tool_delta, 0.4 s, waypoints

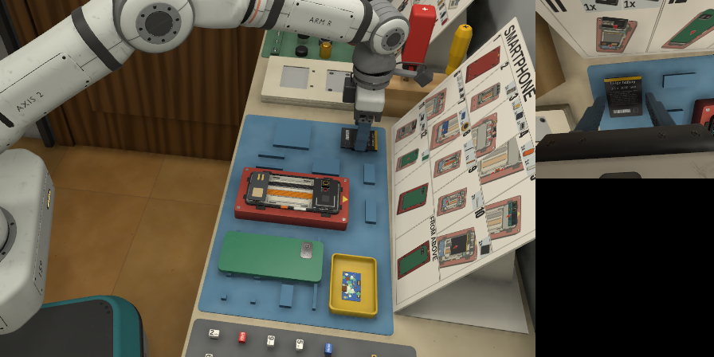R 192 652 748, 0 100 0, -13 0 -99, 62. Base. Camera 681, 1 72 69, 100 -2 0

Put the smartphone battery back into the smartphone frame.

R500500508499500500500 B500500500
